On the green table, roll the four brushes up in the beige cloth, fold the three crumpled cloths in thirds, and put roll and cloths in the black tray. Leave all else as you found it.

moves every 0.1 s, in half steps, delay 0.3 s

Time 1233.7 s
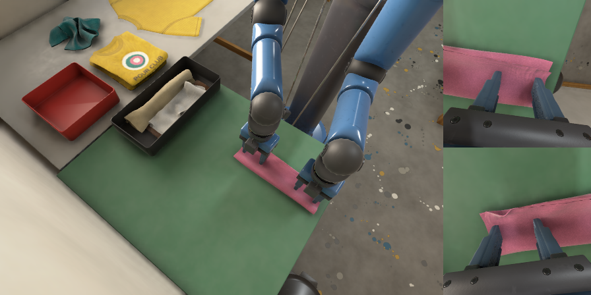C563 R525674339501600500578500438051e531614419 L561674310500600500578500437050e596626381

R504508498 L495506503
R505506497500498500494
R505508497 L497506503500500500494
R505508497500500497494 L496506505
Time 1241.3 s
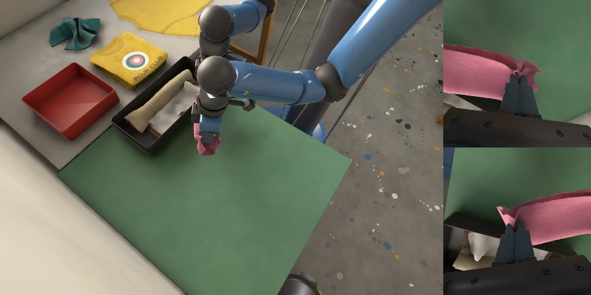C563 R490653376492599486497486401005e528625451 L489653341490599495496495400004e567622366

R473504535497528497500 L443502543498528496500
R475502533497528497500 L443502543498528496500
R476502532496526499500 L443500543498526496500
R477502530498526499500 L447502542498526496500
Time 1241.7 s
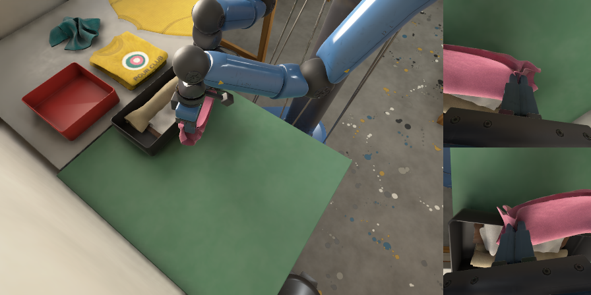C563 R484654384491599486477484404005e529626455 L476653349491599495476493403004e557619367

R478502526498524499500 L451502540497524497500
R481502523497522497500 L458502538497522497500
R482502521496518499500 L465502533497518497500
R485502518497514500500 L470500527498516499500
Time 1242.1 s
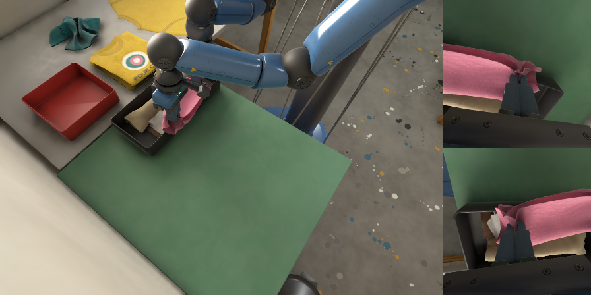C563 R479654391490598486457483411005e530626458 L464654359494600496456493410004e545613369

R491502514500512500500 L478500520498512499500
R494502508500508500500 L484500516498508499500
R496500505500504500500 L492500506500504500500
L499500502
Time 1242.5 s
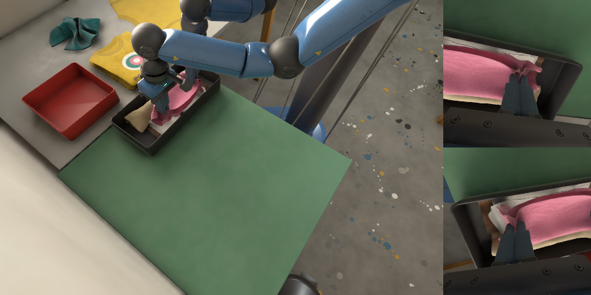C563 R475655396489598485444481419005e531626460 L455655367495600494443492418004e536607372

hold
hold
hold
hold
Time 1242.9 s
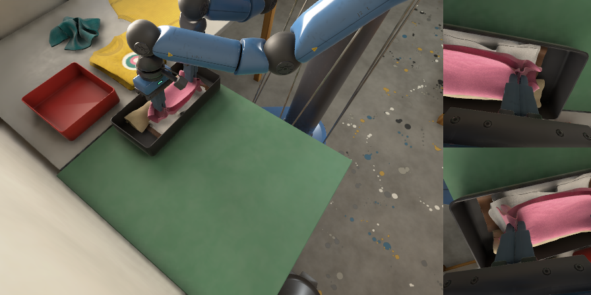C563 R474655397488598485442481421005e531626461 L453655368495600494441493420004e535606373

R500500500
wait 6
R500506500501500498500 L500506500501500498500
R503514500503500497500 L501512498503500497500
R503518500504500495500 L501518498505500497500
R501522498507500495500 L501522498505500497500
